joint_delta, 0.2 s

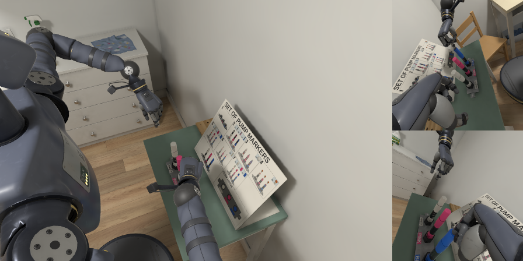R joints 51 38 -88 119 23 -31 40, 397 50 175, 11 36 -93, 47 80 37, 0, tips 21 44 80, 17 48 124, 6 43 74, -10 40 66, -22 38 59. L joints 58 91 -84 118 113 -43 -61, 359 328 202, 0 0 -100, -34 94 0, 29, tips 15 -16 124, 15 -77 125, 7 -43 74, -10 -40 66, -21 -39 60. Torso joints 823. Camera 243 -423 929, 26 63 -73, 91 -41 -3

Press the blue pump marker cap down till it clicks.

R495494488479505499496500t500500500i501493497m500500500r500500500l500500501 L502497502497501496502500t500501500i500500500m500499499r500500500l500500500 T499
